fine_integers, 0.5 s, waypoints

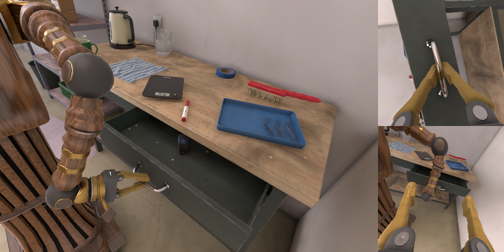R 444 -68 363, -13 95 -29, 99 15 6, 100. L 439 301 49, 27 91 -30, 5 -33 -94, 3. Camera 756 138 546, -53 58 -61, 69 72 8
44428,-6789,36314,-12689,-15372,-10116,10000,43882,30121,4928,-18850,1367,-2974,314

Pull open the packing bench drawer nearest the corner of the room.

44433,-6802,36334,-12696,-15373,-10134,10000,43882,30134,4993,-18854,1379,-2973,2400
